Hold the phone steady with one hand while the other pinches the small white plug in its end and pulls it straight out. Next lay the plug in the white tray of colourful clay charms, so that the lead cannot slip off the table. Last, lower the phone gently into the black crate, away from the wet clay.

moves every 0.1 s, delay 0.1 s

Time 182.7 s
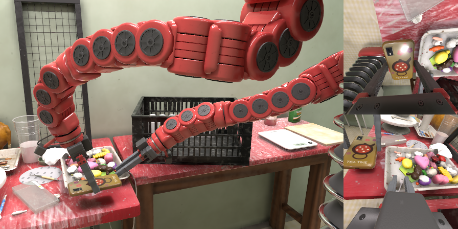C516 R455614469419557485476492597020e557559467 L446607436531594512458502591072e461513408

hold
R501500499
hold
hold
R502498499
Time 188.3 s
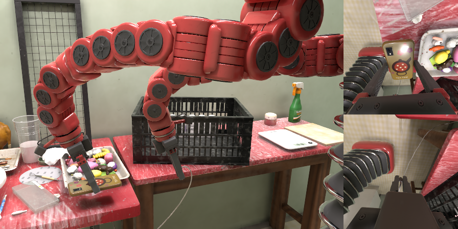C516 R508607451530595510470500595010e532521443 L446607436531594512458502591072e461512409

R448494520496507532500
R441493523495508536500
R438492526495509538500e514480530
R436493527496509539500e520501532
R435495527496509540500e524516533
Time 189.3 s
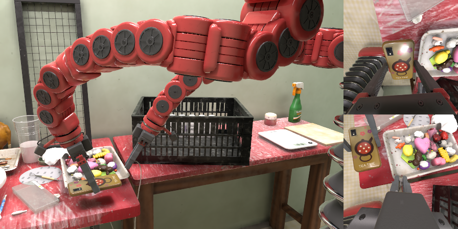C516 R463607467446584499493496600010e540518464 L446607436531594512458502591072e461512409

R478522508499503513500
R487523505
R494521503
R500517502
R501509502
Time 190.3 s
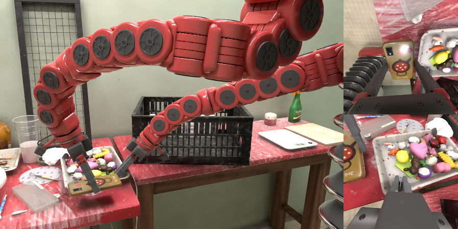C516 R454618470434575500497497600010e544545462 L446607436531594512458502591072e461512409

hold
hold
R502497498
hold
hold
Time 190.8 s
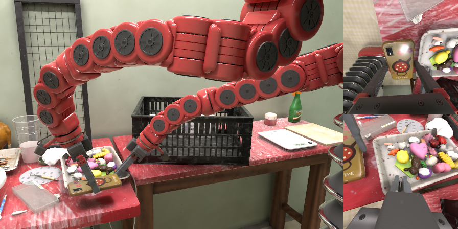C516 R454618470434575500497497600010e544545462 L446607436531594512458502591072e461512409

hold
hold
hold
hold
hold
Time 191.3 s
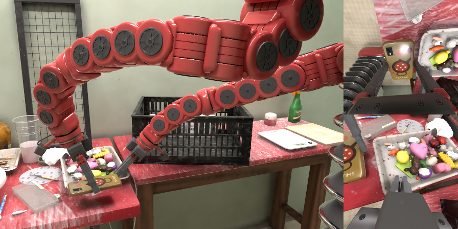C516 R454617470434575500497497600010e544545462 L446607436531594512458502591072e461512409

hold
hold
hold
hold
R502498499500500500510
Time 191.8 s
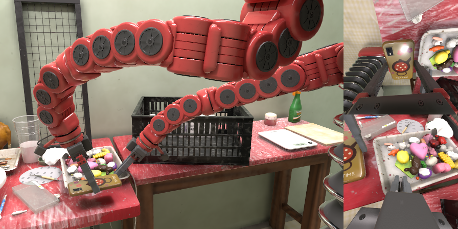C516 R454617470434575500497497600010e544545462 L446607436531594512458502591072e461512409

R502498499500500500508
hold
R503496499
R504491499e505500502
R506483499e510500504
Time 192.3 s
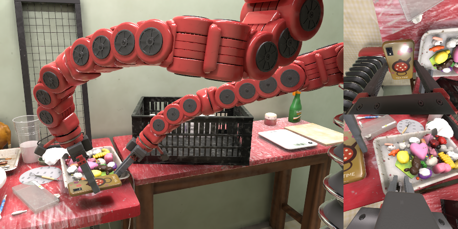C516 R454617470434575500497497600018e544545462 L446607436531594512458502591072e461512409

R507475499e515502502
R507471500e515502500
R507474499e511501498
R505481499e506499498
Re502497500
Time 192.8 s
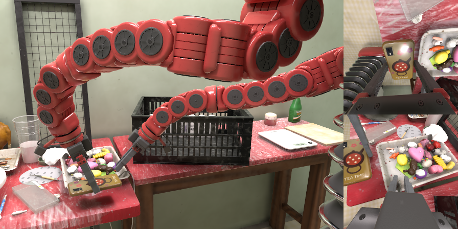C516 R456609470434575500497497600018e549547462 L446607436531594512458502591072e461512409

hold
hold
hold
hold
hold
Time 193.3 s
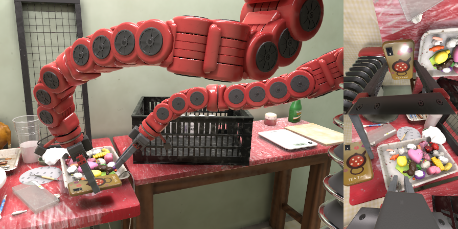C516 R456607470434575500497497600018e550547462 L446607436531594512458502591072e461512409

hold
R501499500
hold
hold
R501499499
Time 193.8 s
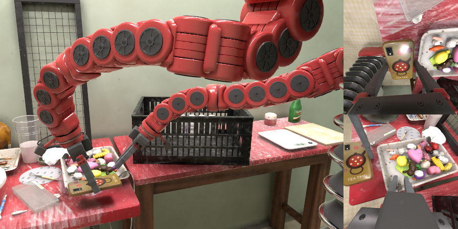C516 R456607470434575500497497600018e550546462 L446607436531594512458502591072e461512409

hold
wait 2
R501496499 L501495500
R501490499e499489501 L501489500e499494500
R501481499e499481501 L501480500e499485500
R501471499e499474500 L501471499e499476500
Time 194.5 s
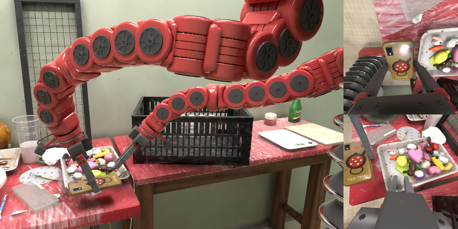C516 R456607470434575500497497600018e550546462 L446606436531594512458502591072e461512409

R502466499e499471500 L501466499e500472500
R502467499e499470500 L501466499e499472500
R501468500e499468501 L501467500e499472501
R501469500e499468502 L501468500e499472501
R501471500e499469502 L501471500e499474501
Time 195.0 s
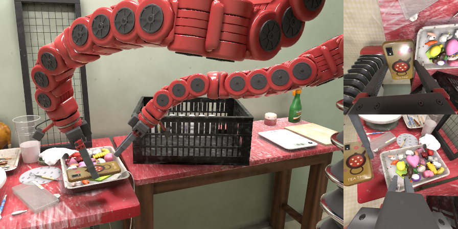C516 R456596470434575500497497600018e550536461 L446595436531594512458502591072e461501408

R501471499e499470502 L501471500e499474501
R502474499e499472502 L502473499e499477501
R501476499e498473502 L502475499e498478501
R502482500e498475503 L501481499e498483502
Re498482503
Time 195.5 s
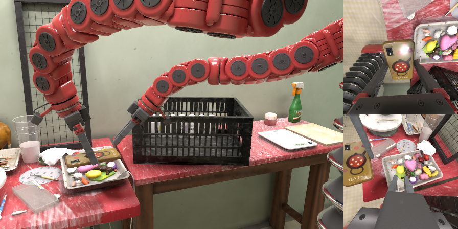C516 R456586470434575500497497600018e550526462 L446585436531594512458502591072e461491408

hold
hold
hold
L502497499
hold
hold
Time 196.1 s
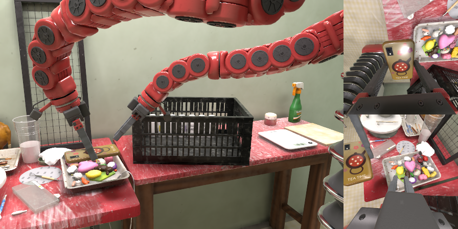C516 R456583470434575500497497600018e550522462 L446583436531594512458502591072e461488409

R504493505502500500500 L504495507
R507488513503499500500 L506492516500501500500
R513477527505498499500 L511486532500502499500
R518468541507498499500 L516480546
R523460550509497498500 L521476558500503498500
R527456556510497498500 L526474564500503498500
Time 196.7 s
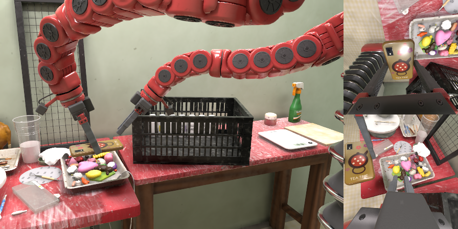C516 R458578477435576502495493600018e552522463 L448580444532594512459503591072e462487414

R532455556510497497500 L531473566501504498500
R534455556511497497500 L535473565501503498500
R537454555511497497500 L537472564501503498500
R539455554511497497500 L540472563501503498500
R541456552509497497500 L543475562500503498500
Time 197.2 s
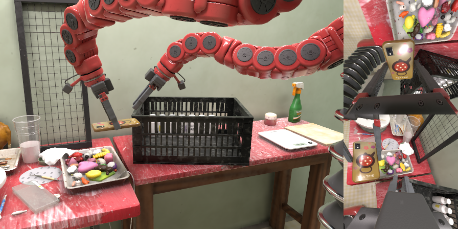C516 R469562498436577510491480598018e557519469 L458570469534593510463503593072e467484430

R544456551508498498500 L544480561500503499500
R547457548 L544486562501502501500
R550458546503500499500 L545491562
R553459543 L548496561502501502500e528497547
R555459539 L550498559502501503500e530499550
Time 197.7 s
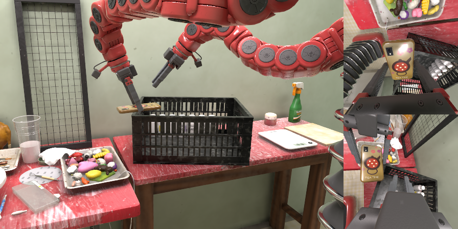C516 R486546518438577516488471595018e563514478 L474564494535593509467503594072e475482447

R557461536500501499500 L551499556e532497546
R555463531 L550498552501501503500e532500544
R546470524 L542498541501501503500e528500536
R535477517 L531497530
R522487510 L519498516
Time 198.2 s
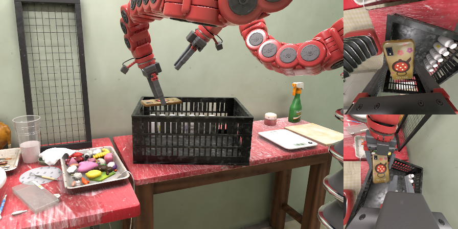C516 R506532532438577517489471595018e572508489 L492564516532594510468501595072e486481465

hold
hold
L502498500
hold
hold
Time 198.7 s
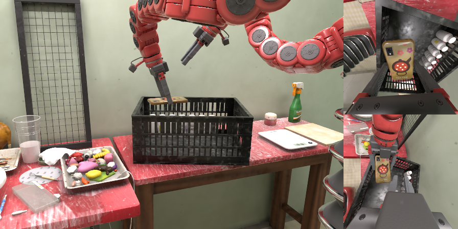C516 R511529535439577516489471595018e575506492 L496564520531594510468500595072e489481468

L504505501
L507515504
L513532508
L519547512
L524560513501500501500
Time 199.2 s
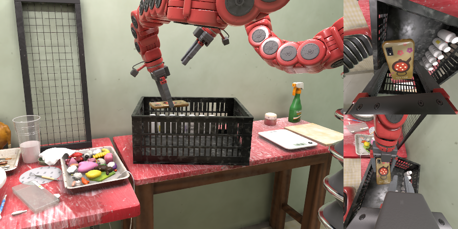C516 R511529535439577516489471595018e575506492 L498570522532594510468501595072e490484470

L527567512
L530571508
L532571505
L532570501
L530566499
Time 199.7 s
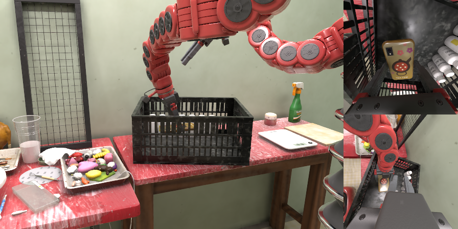C516 R511529535439577516489471595018e574506492 L509596526532594510468500595072e497502477

L524558497
L517547497
L509533498
L505523496
L501512498
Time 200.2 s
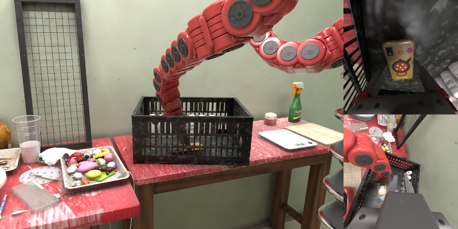C516 R511529535439577516489471595018e575506492 L516616526531594510468500595072e506522479

L501507497
hold
hold
R501499499
hold
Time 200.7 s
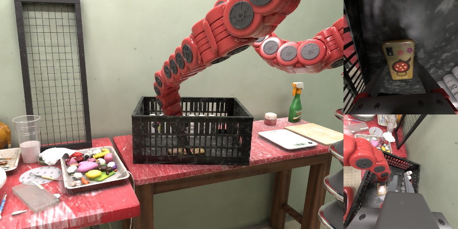C516 R511529535439577516489471595018e575506492 L516619526531594510468500595072e508527478

hold
L501498499
hold
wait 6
L501498499500500500510
hold
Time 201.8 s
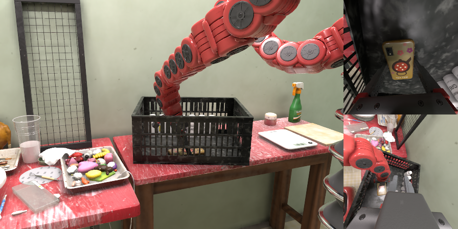C516 R511529535439577516489471595018e574506492 L516619526531595510468500595072e508527478

hold
hold
L501497498
L501494499
L500487500
L497474501
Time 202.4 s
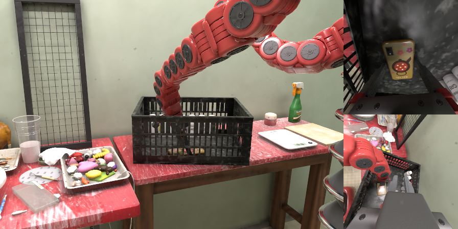C516 R511529535439577516489471595018e574506492 L516619526531594510468500595080e507527478

L492461501
L485449499
L477439499
L474433496
L472430495
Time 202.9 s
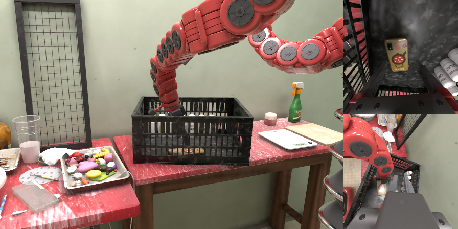C516 R511529535439577516489471595018e575506492 L512605527530595511468500595080e501513478

L473429493
L473428490
L477430487
L479435485
L485447487
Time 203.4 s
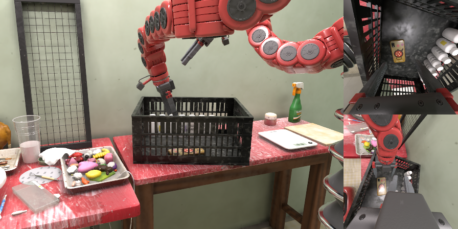C516 R511529535439577516489471595018e574506492 L501579524530595511468499595080e493495471

L490461490
L495477494
L499488496
hold
hold
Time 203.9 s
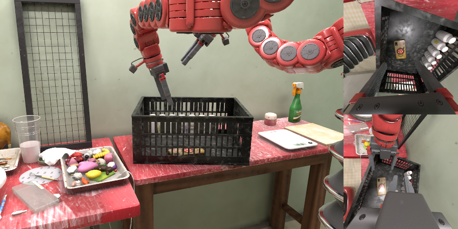C516 R511529535439577516489471595018e575506492 L496564520531595510468500595080e490487466

hold
hold
hold
hold
hold
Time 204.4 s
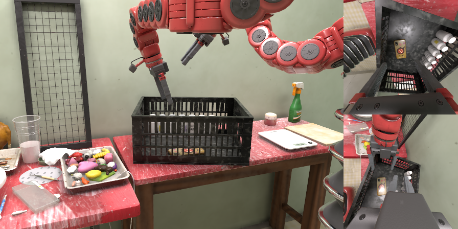C516 R511529535439577516489471595018e574506492 L496564520531594510468500595080e489487466

hold
hold
hold
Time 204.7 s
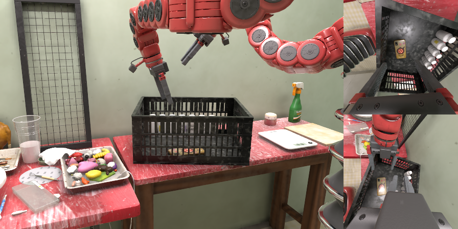C516 R511529535439577516489471595018e574506492 L496564520531594510468500595080e489487466

hold
hold
hold
hold
hold
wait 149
done
